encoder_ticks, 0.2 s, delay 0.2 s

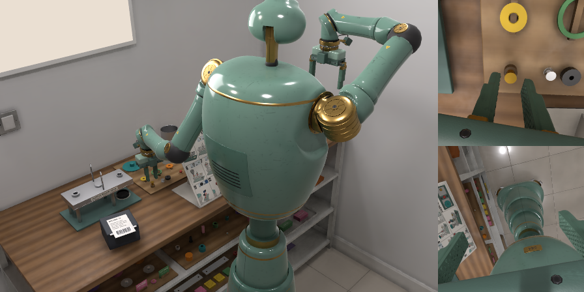R joints 124 8 -97 96 -91 104 -128, 347 26 539, 0 0 -100, 0 -100 0, 110. L joints -30 9 76 83 64 -102 34, -74 595 59, 0 -1 -100, 98 -17 0, 27. Torso joints 526. Base. Camera -935 -832 1113, 58 66 -48, 74 -67 -3
3455,2144,950,3138,1016,3230,589,110,1711,2146,2911,2991,2774,892,2437,27,526,0,0,2048

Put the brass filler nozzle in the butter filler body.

3455,2145,950,3138,1016,3229,589,110,1718,2145,2901,2962,2746,937,2411,27,526,0,0,2048
